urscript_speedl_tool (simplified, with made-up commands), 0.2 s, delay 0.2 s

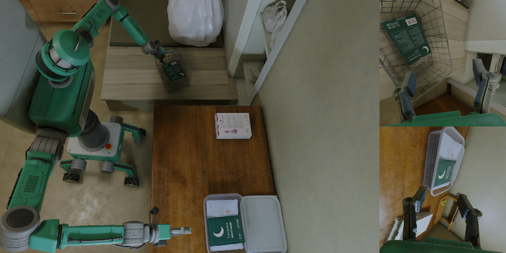R 34 1112 63, 81 58 7, 57 -82 5, 60. L -61 1522 1240, 62 74 25, 69 -67 27, 100. Base. Camera 1787, 5 91 42, 100 -5 0

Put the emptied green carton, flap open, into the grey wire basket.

halt
